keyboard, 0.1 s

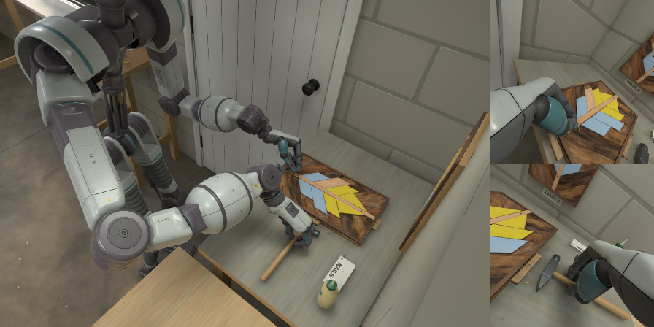R 191 1016 633, 6 100 -6, 77 -9 -63, 7, tips 21 46 152, 33 72 154, 9 73 153. L 219 997 924, 29 57 -77, -88 -16 -45, 0, tips 21 -50 153, 25 -67 155, 9 -54 88. Base. Camera 1897, 2 73 69, 100 -3 0

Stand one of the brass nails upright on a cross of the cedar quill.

R> x7
